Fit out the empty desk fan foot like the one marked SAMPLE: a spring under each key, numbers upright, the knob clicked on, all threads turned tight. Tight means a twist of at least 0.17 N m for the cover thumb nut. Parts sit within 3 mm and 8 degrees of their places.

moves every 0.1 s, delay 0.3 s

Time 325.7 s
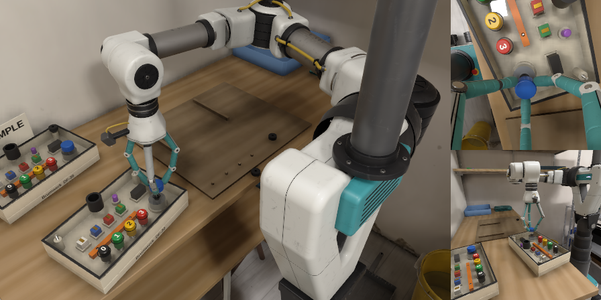C540 R463656404500600500487500599027t500481699i516509699m482510699e526585465

Rt500507498i490494497m512494496
R500499499
R499500499500500499500
R498501499
R499502499
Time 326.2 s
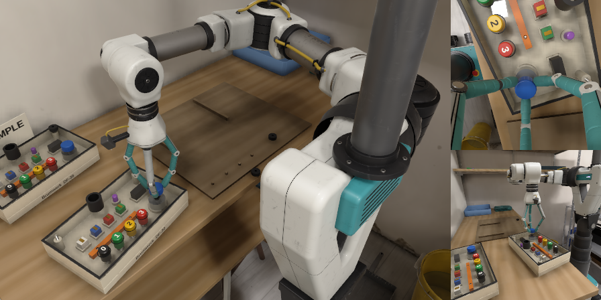C540 R463656404500600500487500599027t500481699i517509699m482511699e527586465

R499503499
R500504499
R500505499
R500505498
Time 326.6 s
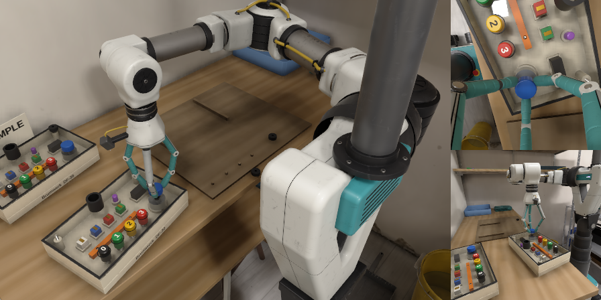C540 R462657404501600500486501599027t500481699i517509699m482511699e526586465

R500504498
R500504498
R500503499
hold
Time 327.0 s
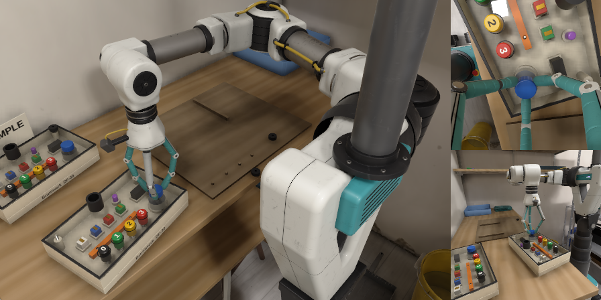C540 R462658404501600500487500599027t500481699i517509699m482511699e526587465

hold
hold
Rt500505499i492496498m508495498
Rt500502499i497499499m503498499
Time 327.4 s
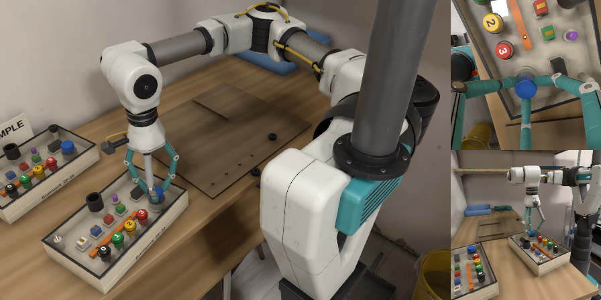C540 R462659404501600500487500599027t500481699i517509699m482511699e526588465

Rt500499500i501500500m499500500
Rt500499500i501501500m499501500
Rt500498500i502501500m499501500
Rt500498500i502501500m498501500
Rt500497500i502501500m498501500
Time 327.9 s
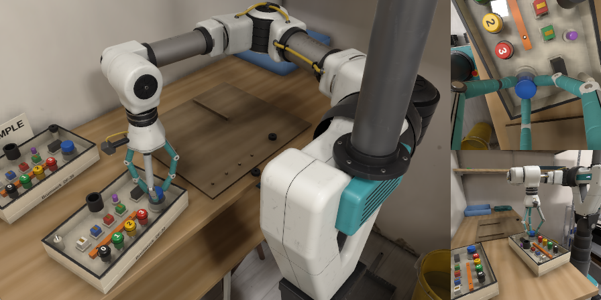C540 R462659404501600500487500599030t500479699i518510700m481511699e526588465

Ri503502500
Rt500498500
Rm499500500
hold
hold
